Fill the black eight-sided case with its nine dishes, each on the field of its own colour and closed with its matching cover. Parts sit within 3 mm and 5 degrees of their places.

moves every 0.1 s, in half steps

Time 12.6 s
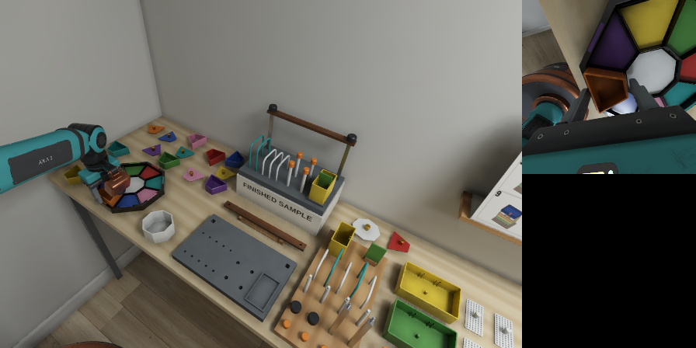C542 R385680413500600500554499584071

R471460514503504508500
R442438528507506510500
R411434547510510515500
R387450562515512519500
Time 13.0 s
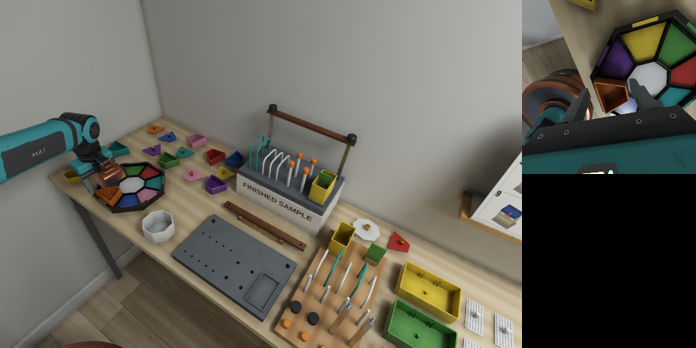C542 R377672417495600504557500582071

R373472569515514521503
R367488572516514523500
R372498569517514522500
R383510562516512520500
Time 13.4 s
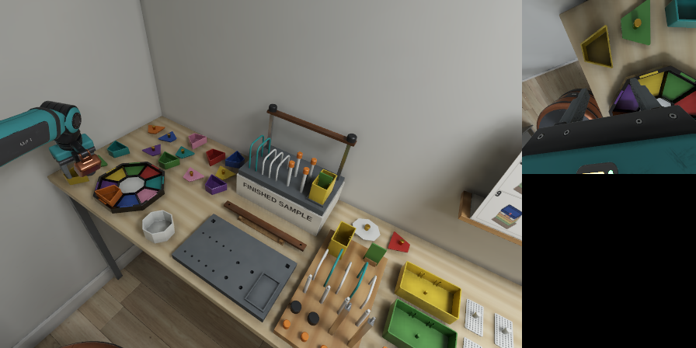C542 R355669429484598513564500577074

R407518548514510517500
R438526532510506512500
R468522518507504508500
R487512506
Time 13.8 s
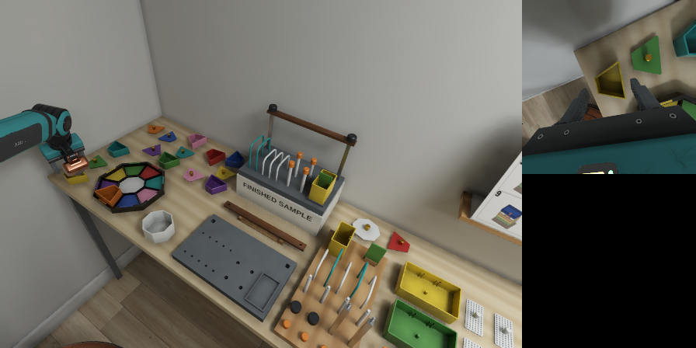C542 R342673436478595520567500574074

hold
hold
hold
R500512500
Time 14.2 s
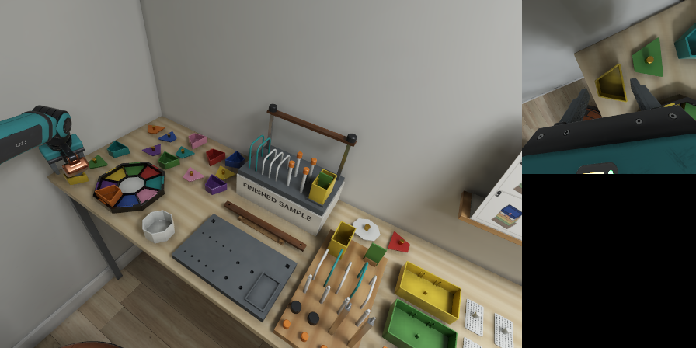C542 R342673436477595521567500574074

R499524499
R499536499
R500540497
R501536499
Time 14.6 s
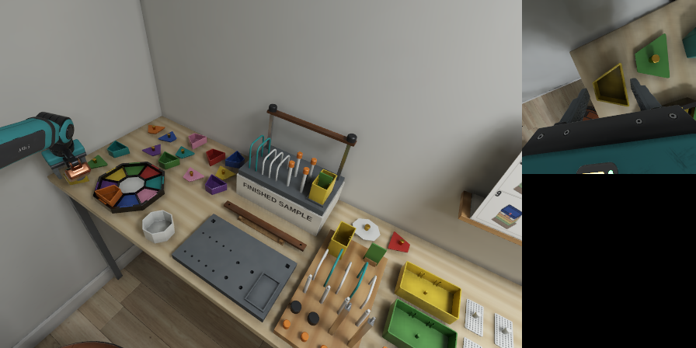C542 R342680436477595521567500574074

R501528499
R501518499
hold
R500502497
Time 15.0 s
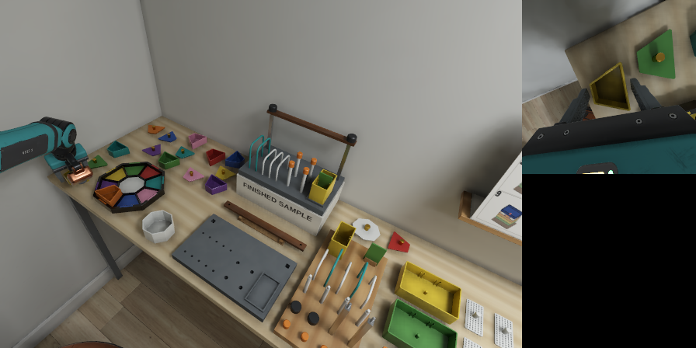C542 R342683436477595521567500574074

hold
R500498497500500500460
R501496499500500500460
R501496499500500500460
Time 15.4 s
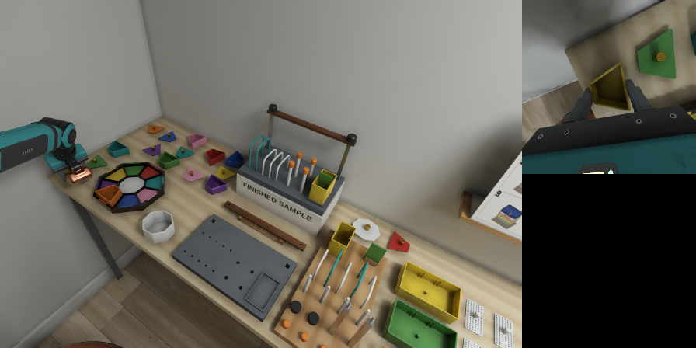C542 R342683436477595521567500574058

R501496499500500500490
R501498499500500500490
R501498499500500500490
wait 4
R504486499500496500500
R510470499500488500500
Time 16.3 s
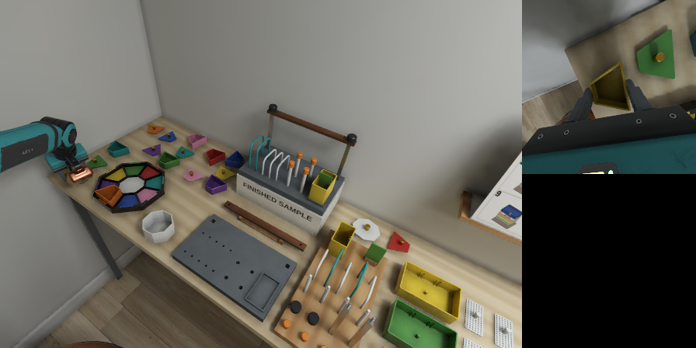C542 R342682437477595520566500575058

R524440500500466500500
R538420501500446500500
R555424502500424500500
R566444502500410500500
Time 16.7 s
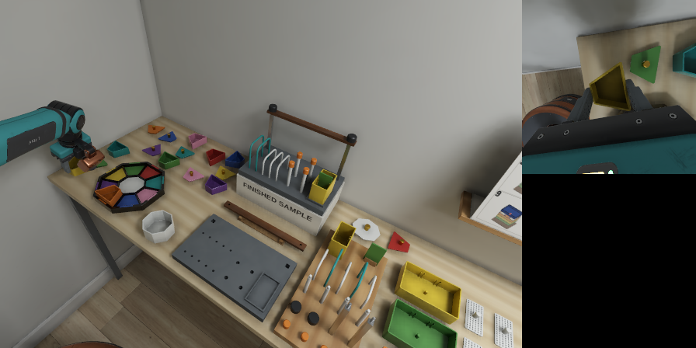C542 R349671437472595512538500592058

R571470503500402500500
R573484503500400500500
R576494503500398500500
R578496502500398500500
